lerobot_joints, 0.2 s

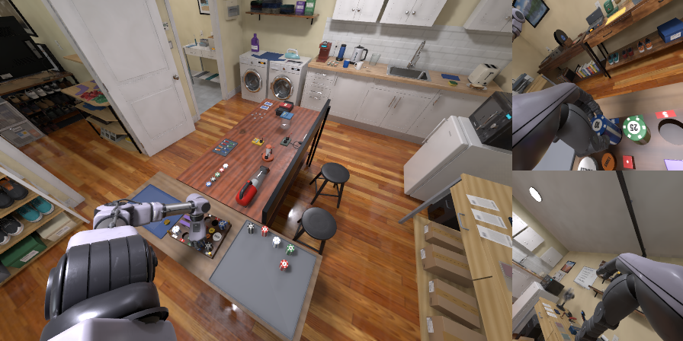R joints -52 32 129 -120 -32 141, 317 -250 429, 88 0 -47, 47 0 88, 96, tips 15 -12 123, 26 105 124, 5 106 125, -16 106 122, -40 102 103. L joints -32 51 87 84 -80 -135, 109 499 100, 0 0 -100, 49 87 0, 32, tips 15 -23 124, 23 -70 125, 5 -69 125, -12 -43 56, -28 -40 50. Torso joints 787. Base. Head 59 48. Camera 200 68 998, 34 57 -75, 86 -51 0
{"right_j1.pos": -51.9, "right_j2.pos": 31.6, "right_j3.pos": 129.0, "right_j4.pos": -120.3, "right_j5.pos": -32.1, "right_j6.pos": 141.3, "right_grip.pos": 100, "right_thumb_x.pos": 15.0, "right_thumb_y.pos": -12.1, "right_thumb_z.pos": 123.1, "right_index_x.pos": 25.9, "right_index_y.pos": 105.4, "right_index_z.pos": 124.4, "right_middle_x.pos": 5.0, "right_middle_y.pos": 106.4, "right_middle_z.pos": 125.3, "right_ring_x.pos": -16.1, "right_ring_y.pos": 106.2, "right_ring_z.pos": 121.7, "right_little_x.pos": -39.7, "right_little_y.pos": 102.0, "right_little_z.pos": 103.2, "left_j1.pos": -32.2, "left_j2.pos": 51.3, "left_j3.pos": 86.6, "left_j4.pos": 83.9, "left_j5.pos": -79.6, "left_j6.pos": -135.0, "left_grip.pos": 33, "left_thumb_x.pos": 15.1, "left_thumb_y.pos": -23.0, "left_thumb_z.pos": 124.2, "left_index_x.pos": 22.6, "left_index_y.pos": -70.1, "left_index_z.pos": 124.8, "left_middle_x.pos": 5.0, "left_middle_y.pos": -69.5, "left_middle_z.pos": 125.3, "left_ring_x.pos": -11.8, "left_ring_y.pos": -42.7, "left_ring_z.pos": 55.7, "left_little_x.pos": -27.7, "left_little_y.pos": -40.0, "left_little_z.pos": 50.4, "t1.pos": 786.8, "forward.pos": 0.0, "left.pos": 0.0, "turn_left.pos": 0.0, "pan.pos": 59.2, "tilt.pos": 48.2}

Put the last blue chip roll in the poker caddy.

{"right_j1.pos": -51.9, "right_j2.pos": 31.6, "right_j3.pos": 129.0, "right_j4.pos": -120.3, "right_j5.pos": -32.1, "right_j6.pos": 141.4, "right_grip.pos": 100, "right_thumb_x.pos": 15.0, "right_thumb_y.pos": -12.0, "right_thumb_z.pos": 123.1, "right_index_x.pos": 25.9, "right_index_y.pos": 105.4, "right_index_z.pos": 124.4, "right_middle_x.pos": 5.0, "right_middle_y.pos": 106.3, "right_middle_z.pos": 125.3, "right_ring_x.pos": -16.1, "right_ring_y.pos": 106.2, "right_ring_z.pos": 121.8, "right_little_x.pos": -39.7, "right_little_y.pos": 102.0, "right_little_z.pos": 103.2, "left_j1.pos": -31.4, "left_j2.pos": 50.3, "left_j3.pos": 85.7, "left_j4.pos": 82.9, "left_j5.pos": -80.1, "left_j6.pos": -135.4, "left_grip.pos": 18, "left_thumb_x.pos": 16.3, "left_thumb_y.pos": -39.9, "left_thumb_z.pos": 120.1, "left_index_x.pos": 21.6, "left_index_y.pos": -62.7, "left_index_z.pos": 123.0, "left_middle_x.pos": 5.0, "left_middle_y.pos": -59.9, "left_middle_z.pos": 122.2, "left_ring_x.pos": -11.6, "left_ring_y.pos": -42.7, "left_ring_z.pos": 55.7, "left_little_x.pos": -27.3, "left_little_y.pos": -39.3, "left_little_z.pos": 50.9, "t1.pos": 786.8, "forward.pos": 0.0, "left.pos": 0.0, "turn_left.pos": 0.0, "pan.pos": 59.1, "tilt.pos": 48.2}
